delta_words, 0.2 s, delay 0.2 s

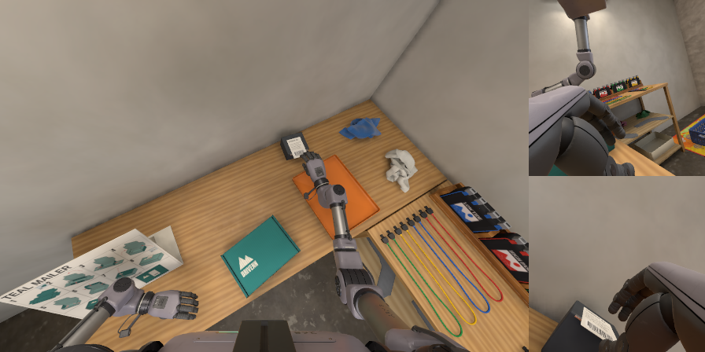R 193 778 382, -23 66 72, -20 -75 63, 32, tips 15 24 124, 23 71 126, 5 70 126, -13 71 122, -33 71 109. L -273 779 -235, 54 77 -33, -84 53 -14, 30, tips 15 -24 124, 22 -69 125, 5 -70 125, -13 -70 121, -33 -71 110. Base. Head 0 69. Camera 1685, 0 93 36, 100 0 0

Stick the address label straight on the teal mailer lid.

R left 5 down 27 away 25 tipaway 6 tipleft 2 open 1t500499500i500500500m500500500r500500500l500500500 L right 0 close 1t500500500i500500500m500500500r500500500l500500500 B500500500 E500500
